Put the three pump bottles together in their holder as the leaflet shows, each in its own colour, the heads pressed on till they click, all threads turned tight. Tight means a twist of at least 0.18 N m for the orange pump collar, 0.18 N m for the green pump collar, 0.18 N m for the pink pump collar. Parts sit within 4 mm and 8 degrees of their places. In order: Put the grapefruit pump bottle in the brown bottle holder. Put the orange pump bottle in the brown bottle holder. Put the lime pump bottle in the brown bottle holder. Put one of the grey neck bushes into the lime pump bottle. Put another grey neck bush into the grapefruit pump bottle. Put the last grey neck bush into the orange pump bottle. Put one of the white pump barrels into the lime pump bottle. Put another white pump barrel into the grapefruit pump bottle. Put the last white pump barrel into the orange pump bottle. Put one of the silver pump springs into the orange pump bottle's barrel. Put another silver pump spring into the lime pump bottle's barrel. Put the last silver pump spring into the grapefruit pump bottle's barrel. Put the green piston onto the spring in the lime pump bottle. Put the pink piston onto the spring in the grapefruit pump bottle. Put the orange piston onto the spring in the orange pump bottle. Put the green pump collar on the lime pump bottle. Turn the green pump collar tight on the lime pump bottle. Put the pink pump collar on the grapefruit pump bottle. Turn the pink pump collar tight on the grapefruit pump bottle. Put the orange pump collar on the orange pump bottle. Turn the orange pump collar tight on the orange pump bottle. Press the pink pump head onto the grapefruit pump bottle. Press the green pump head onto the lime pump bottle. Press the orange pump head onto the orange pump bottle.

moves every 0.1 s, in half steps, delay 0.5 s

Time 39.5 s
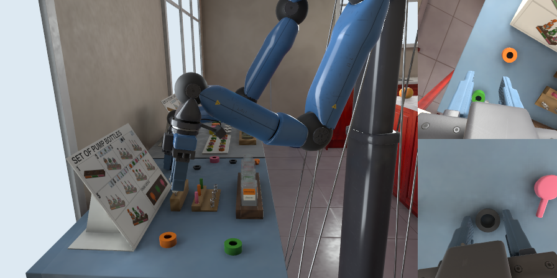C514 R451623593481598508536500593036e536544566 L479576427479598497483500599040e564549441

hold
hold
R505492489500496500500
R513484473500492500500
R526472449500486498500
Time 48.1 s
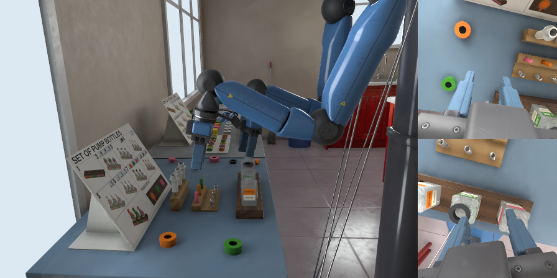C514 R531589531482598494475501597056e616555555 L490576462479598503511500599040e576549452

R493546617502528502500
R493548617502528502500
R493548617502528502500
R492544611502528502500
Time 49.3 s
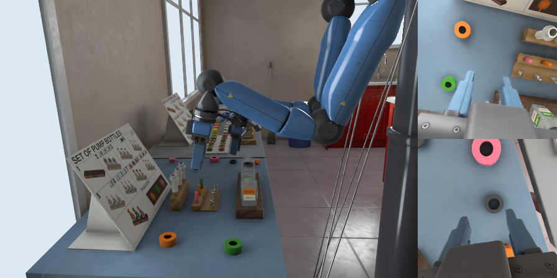C514 R527612603481598506535501594056e609554562 L490576462479598503511500599040e576549452

R498520498
R496534499
R494542499500500500473
R495536497
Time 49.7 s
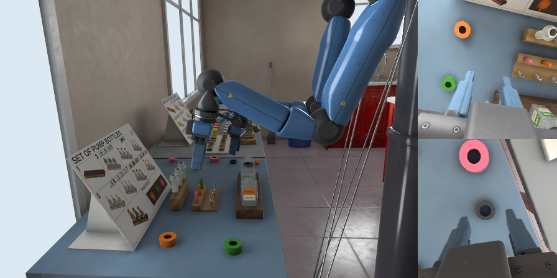C514 R527613605481598507536500593056e608554563 L490576462479598503511500599040e576549453

R498524498
R498512500
R500502500
hold
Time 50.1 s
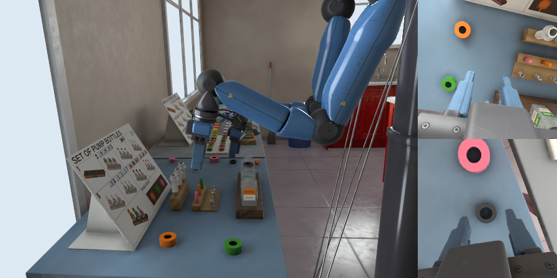C514 R526619605481598507536500593056e607554563 L490576462479598503511500599040e576549452

hold
hold
hold
R502490488500498500500
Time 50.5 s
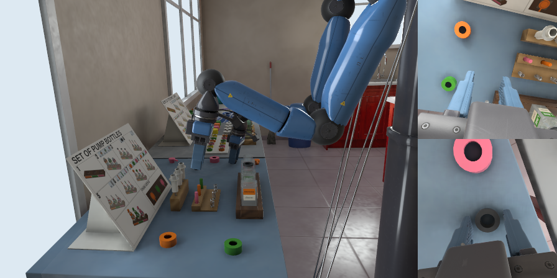C514 R525623604481598507536500593037e606554563 L490576462479598503511500599040e576549452

R504478473500494500500
R510464448500488500500
R512452423500482500500
R515446408500480500500
R516442402500478498500
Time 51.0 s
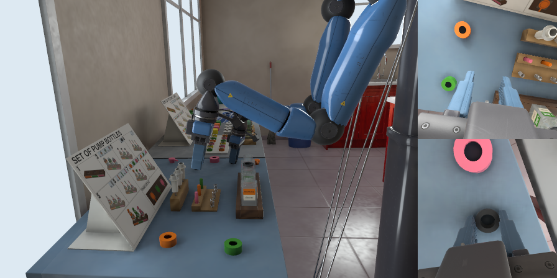C514 R525622603481598507536500593036e607554563 L490576462479598503511500599040e576549452

R515442398498478498500
R513442398498476500500
R513442398498476500500
R515442398498476498500
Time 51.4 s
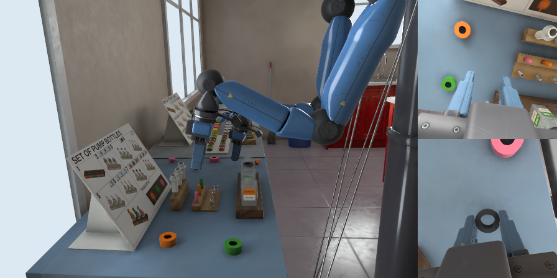C514 R528612588480598506524499597036e615555558 L490576462479598502511500599040e576549453

R515446398498476500500
R515454398498478500500
R515472408498480500500
R512492427498484500500
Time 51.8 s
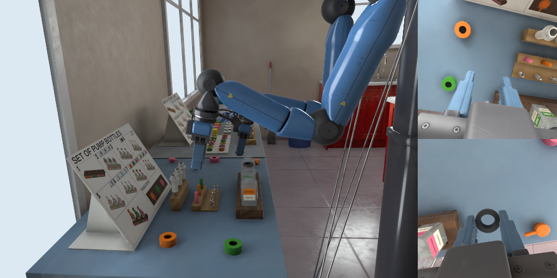C514 R531601568479598503509499600036e620555556 L490576462479598502511500599040e576549452

R507508454498490500500
R503514479500494500500
R501510492
hold
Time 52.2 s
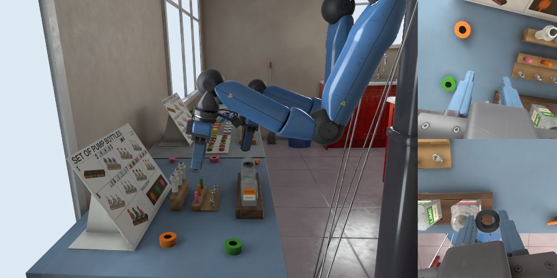C514 R534590544479598499490499600036e622555556 L490576462479598503511500599040e576549453

R500500500
hold
hold
R500500500500500498500
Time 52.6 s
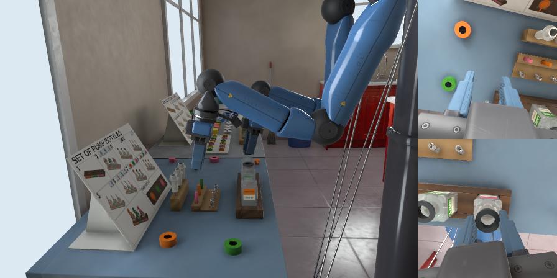C514 R535592538479598498485499599036e623555557 L490576462479598503511500599040e576549452

R498504500499500496500
R498506500
R500508500
R502510500
R502510500
hold
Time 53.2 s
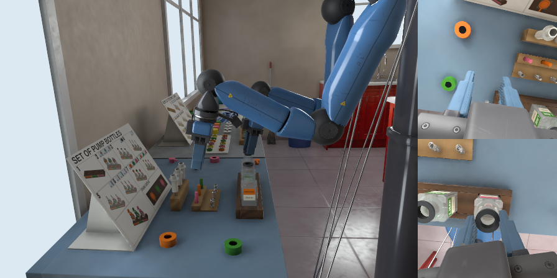C514 R535592538480598497485500599036e622555556 L490576462479598503511500599040e576549452

hold
hold
R500500500500500500512
hold
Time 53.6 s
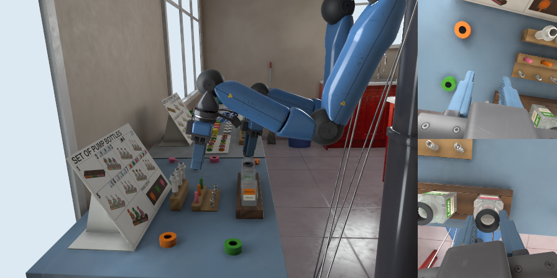C514 R535594538481598497485500599036e622555557 L490576462479598503511500599040e576549452

hold
hold
hold
hold
R496488503
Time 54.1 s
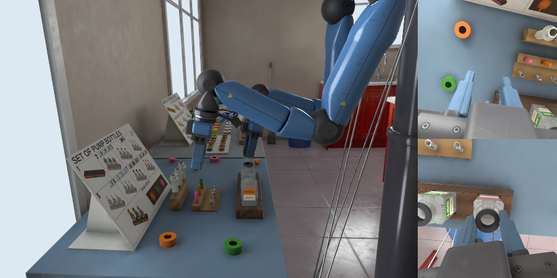C514 R535595538481598497485500599043e622555557 L490576462479598503511500599040e576549452

R491478510500502500508
R474476527500504500500
R455480544500506500500
R439498561500508500500
R427520573500512500500
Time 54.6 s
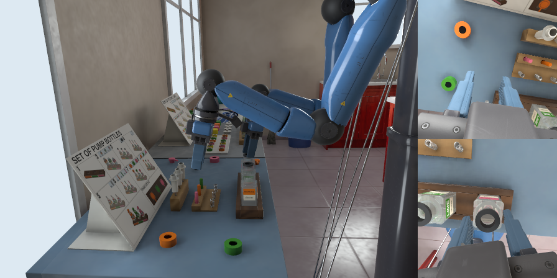C514 R535594538481598497485500599048e622555557 L490576462479598503511500599040e576549452

R424534578500512500500
R424540580502512502500
R424542580502512502500
R424542578500512502500
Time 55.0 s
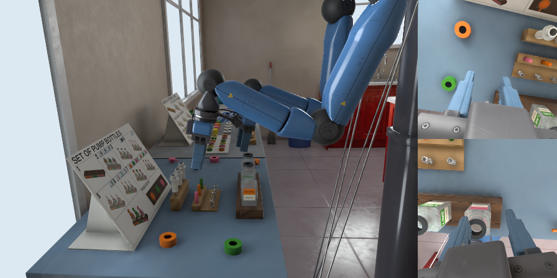C514 R528590545480598498489500599056e617555556 L490576462479598503511500599040e576549452

R424542578500510502500
R424542578500510502500
R427540573502512502500
R434536566502510502500
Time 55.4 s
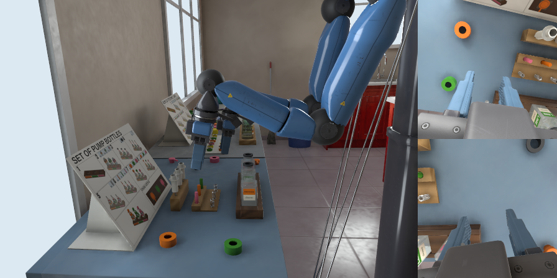C514 R509599565481598500499500600056e599553558 L490576462479598503511500599040e576549452

R451526549500508502500
R471516531
R486506514
hold
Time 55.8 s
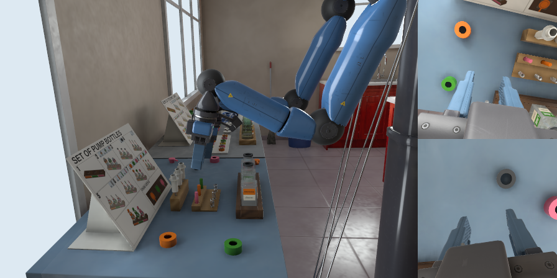C514 R492608582480598501507500600056e582546564 L490576462479598503511500599040e576549452

hold
hold
hold
hold
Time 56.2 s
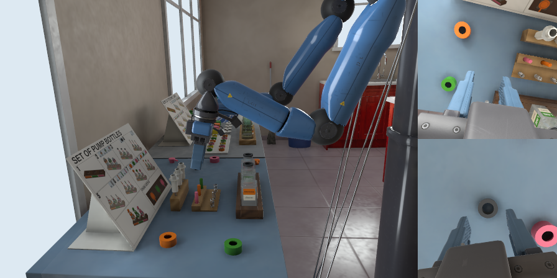C514 R484613590480598502510500599056e572541569 L490576462479598502511500599040e576549453

R500510498
R498520498
R496534501500502502500
R494542501500502502472
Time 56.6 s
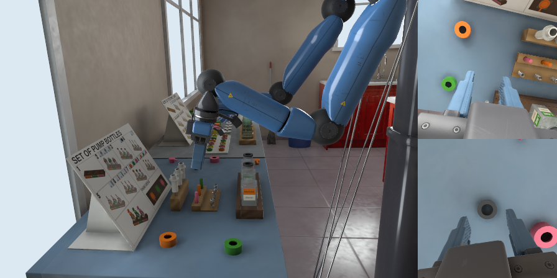C514 R485613589480598502511500599056e573541568 L490576462479598503511500599040e576549452

R494536501500500500500
R496524499
R500512498
hold
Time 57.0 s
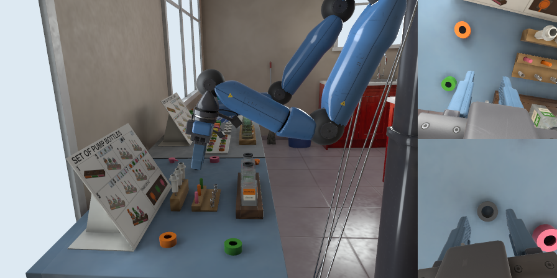C514 R484617589479598502511500599056e571540569 L490576462479598503511500599040e576549452

hold
hold
R502502502500500500504
hold
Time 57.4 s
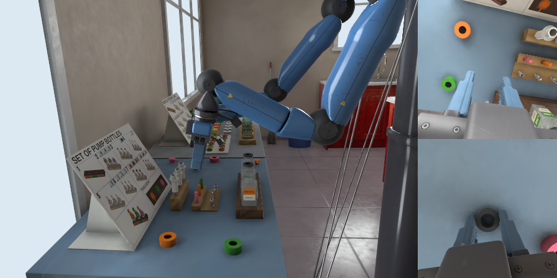C514 R483623589479598502511500599036e568537570 L490576462479598503511500599040e576549453

R500502500
hold
hold
R505492491500498498500
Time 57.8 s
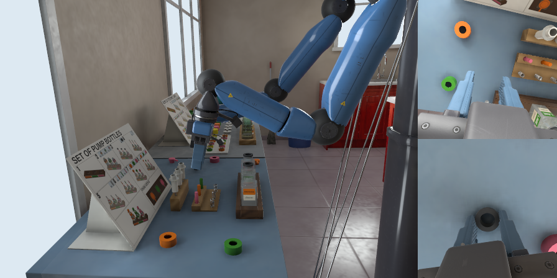C514 R483623589479598502511500599036e568538569 L490576462479598503511500599040e576549452

R511484478500496498500
R519472454500490500500
R533464428500484500500
R541462408500480500500
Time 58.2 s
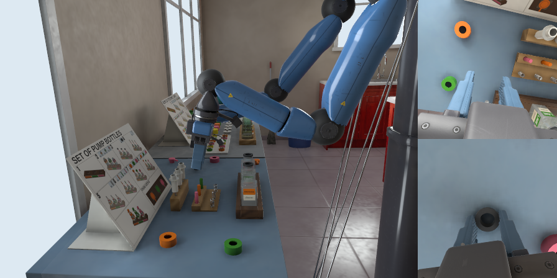C514 R483623589479598502511500599036e568538569 L490576462479598503511500599040e576549452

R546464397500478498500
R547466395500476498500
R547466393500476498500
R547466393500478498500
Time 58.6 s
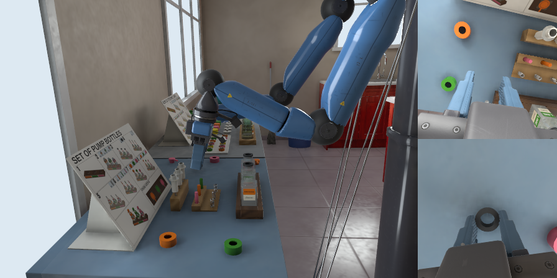C514 R487618579480598501504500600036e577544564 L490576462479598502511500599040e576549453

R547466395500476498500
R547466395498476498500
R547464393498476500500
R547464393498478500500
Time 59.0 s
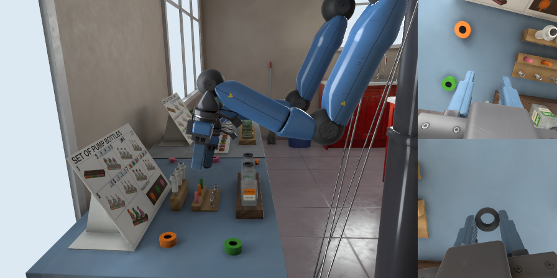C514 R497611559480598498488499599036e587549558 L490576462479598503511500599040e576549453

R547466393498478500500
R547466393498476500500
R547464393500476500500
R547466393500476498500
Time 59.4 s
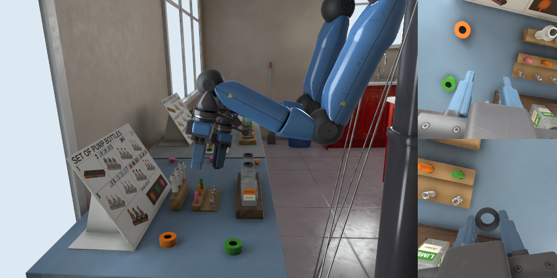C514 R508602533481598494469499595036e597552552 L490576462479598502511500599040e576549453

R545468393498476500500
R541480404498480500500
R536494421498484500500
R524506447498488500500
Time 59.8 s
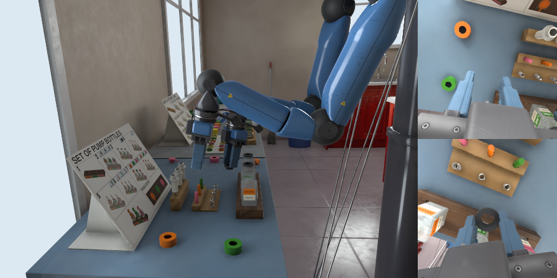C514 R519594510482598491453499588036e601553547 L490576462479598502511500599040e576549453

R512510474498494500500
R505508491
R500502498
hold
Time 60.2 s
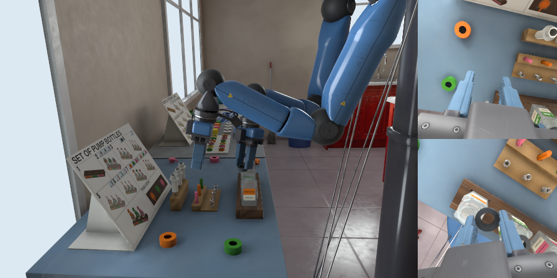C514 R528590489483598488440499580036e601552542 L490576462479598503511500599040e576549453

hold
hold
R502502500
R502504500
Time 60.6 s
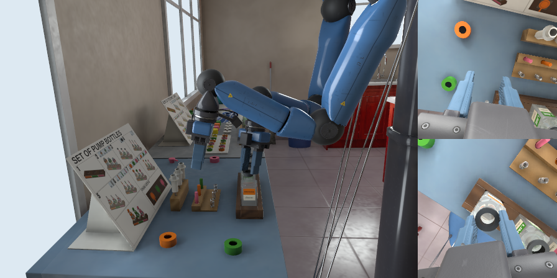C514 R530592486484598487438500578036e601552541 L490576462479598503511500599040e576549452

R500506500
R500508500
R500512502
R500516502
R500498500
hold
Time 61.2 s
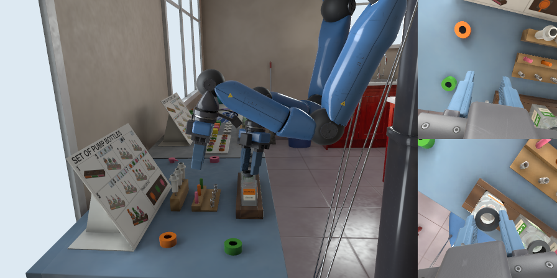C514 R530592485483598487438500578036e601552541 L490576462479598503511500599040e576549452

hold
hold
hold
hold
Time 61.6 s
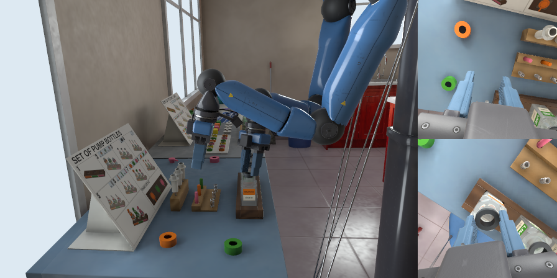C514 R530594486483598487438500578036e601552541 L490576462479598503511500599040e576549453

R502496502
R500494500
R500496500
R500498500
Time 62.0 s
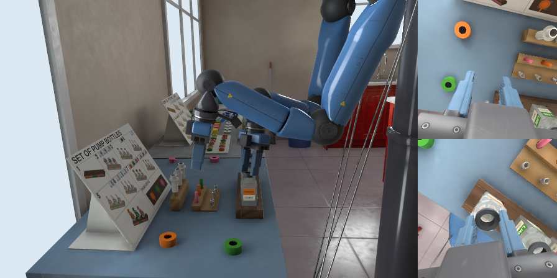C514 R529593485484598487438500578036e601552541 L490576462479598503511500599040e576549453

hold
hold
R500498500503498495500
R500498500509498490500
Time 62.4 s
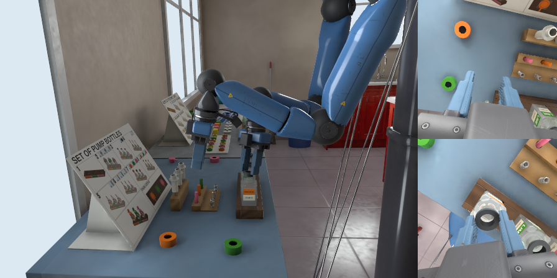C514 R530592486483598487438500578036e601552541 L490576462479598503511500599040e576549452

R500498500513500484500
R500498500517500479500
R500498500515500481500
R502498500510500488500
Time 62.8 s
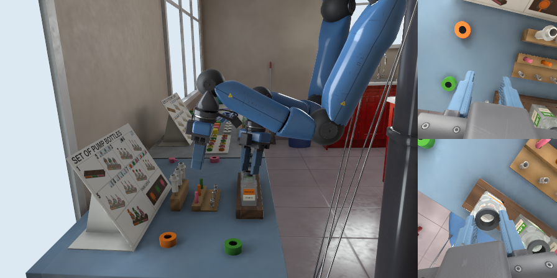C514 R530592486485598488437500578036e600552540 L490576462479598503511500599040e576549452

hold
hold
hold
hold
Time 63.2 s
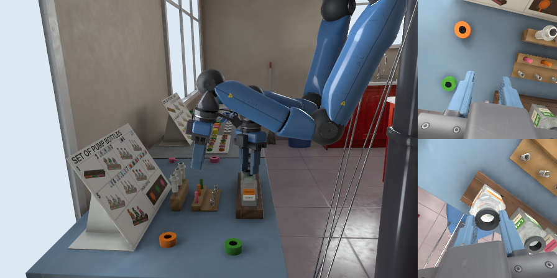C514 R530592486498600499437500578036e593548535 L490576462479598503511500599040e576549453

hold
hold
R498502500502500498500
R500506500
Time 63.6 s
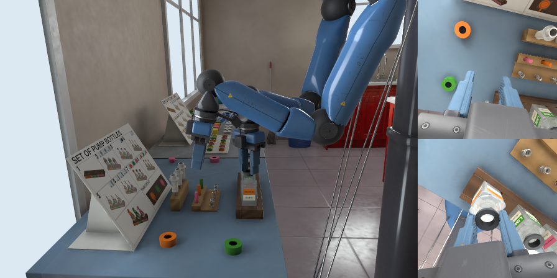C514 R530591486500600501437500578036e592548534 L490576462479598503511500599040e576549452

R500510500
R500510502
R500510502
hold
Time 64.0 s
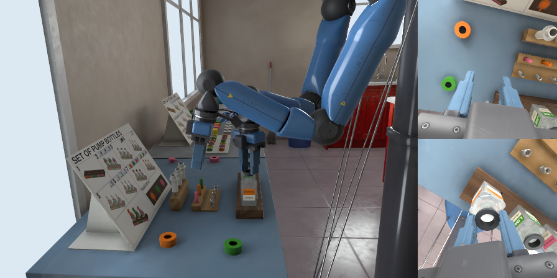C514 R530591486500600501437500578036e592548534 L490576462479598503511500599040e576549453

hold
hold
R502500500500500500512
hold
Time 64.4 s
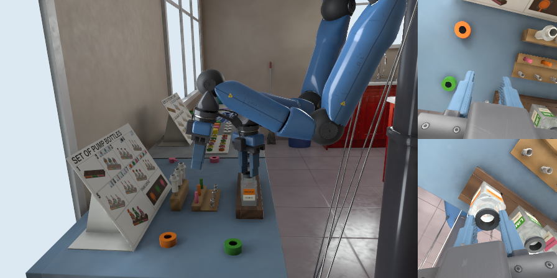C514 R530594486501600501437500578036e591548533 L490576462479598503511500599040e576549452

hold
hold
hold
hold
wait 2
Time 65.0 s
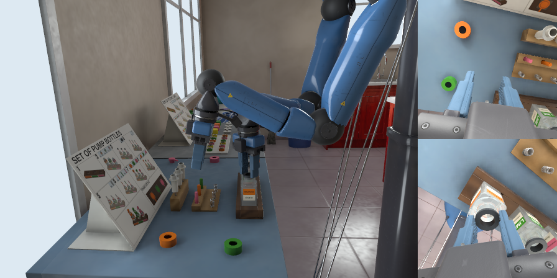C514 R530594486501600501437500578046e591548534 L490576462479598503511500599040e576549452

R495490505498500502500
R488480514498500502492
R469474536497500505500
R449474557495500507500
R431484572493500507500
R414492577491502510500
R402496567492502512500
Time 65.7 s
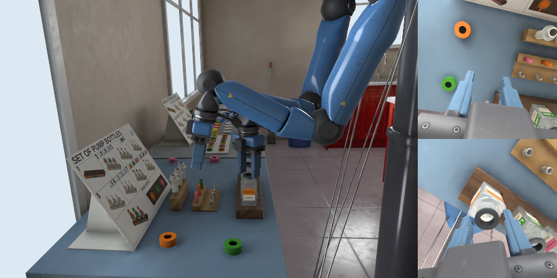C514 R529593486500600501437500578048e591548534 L490576462479598503511500599040e576549452

R395496554492500512500
R387496537492500513500
R382496522492500513500
R386496507492500512500
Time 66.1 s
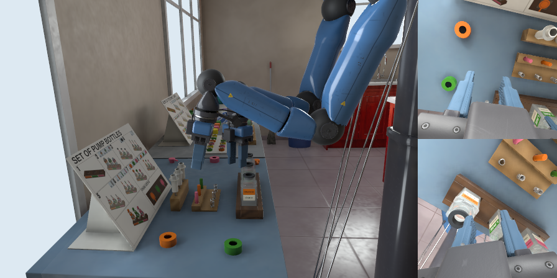C514 R519589497496600497437500578040e589548538 L490576462479598503511500599040e576549452

R394494497494500511500
R420494493495500509500
R448496494495500507500
R477498496
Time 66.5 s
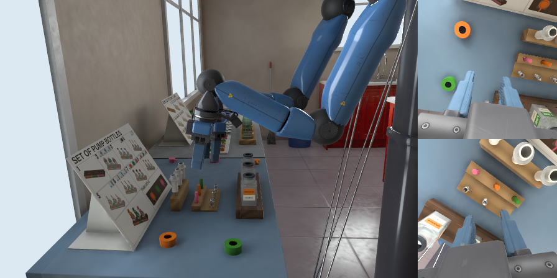C514 R492588510487599489438500578040e573541541 L490576462479598503511500599040e576549452

R495498497
hold
hold
hold
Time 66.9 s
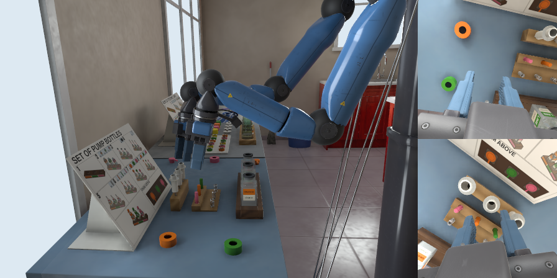C514 R472587511481597484438500578040e560531540 L490576462479598503511500599040e576549453

hold
R500508500
R500518500502500500500
R502532500504500499500
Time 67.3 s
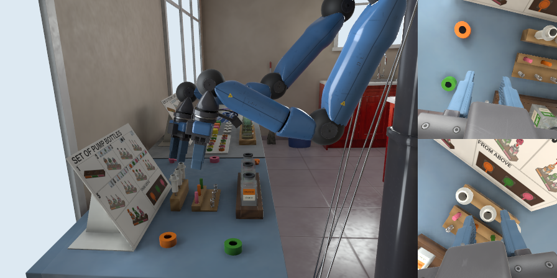C514 R470587510479596484438500578040e559530540 L490576462479598503511500599040e576549453

R502540500504500499469
R502534500
R500522500502500500500
R500510500
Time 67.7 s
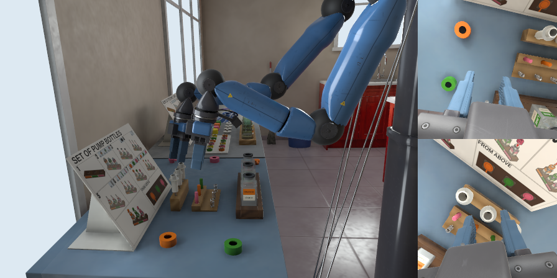C514 R470589510480597484438500578040e559530540 L490576462479598503511500599040e576549452

R500502500
hold
hold
hold
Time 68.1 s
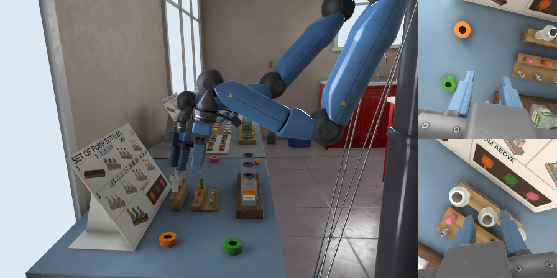C514 R470596510480597486438499578040e558529539 L490576462479598503511500599040e576549452

hold
R500490500
R500478500
R500460500
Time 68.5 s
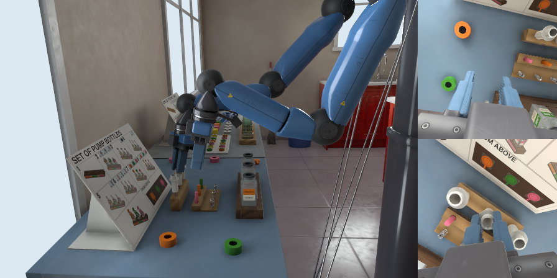C514 R470597510480597487438498578019e558529539 L490576462479598503511500599040e576549452

R502444500
R506436501
R512436500500502500500
R535442500500504500500
R561448502500508500500
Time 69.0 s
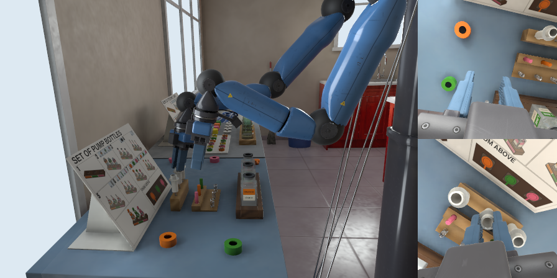C514 R470595510480597487438498578019e558529539 L490576462479598503511500599040e576549452

R587452502498510500500
R606456503498512498500
R616458503498514500500
R616460505496514503500
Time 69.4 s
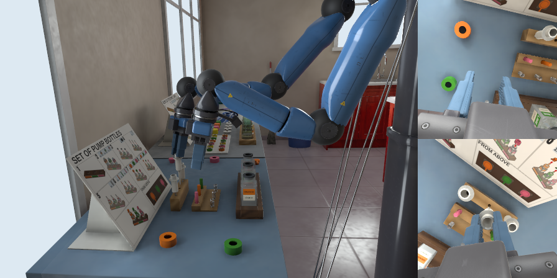C514 R471582510480597487438498579019e560531539 L490576462479598503511500599040e576549452

R614464505495512507500
R613466508492512512500
R611470510488512516500
R608478513488510516500
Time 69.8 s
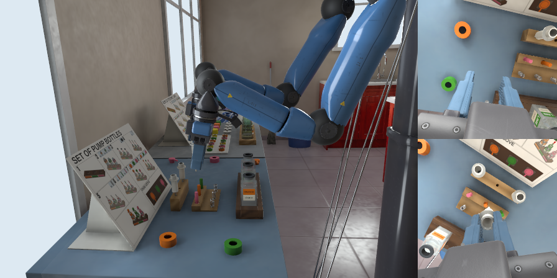C514 R492569511478597487445498584019e578544542 L490576462479598503511500599040e576549452

R585502508493508507500
R553532499499506496500
R519566493506504485500
R494588489511502478500
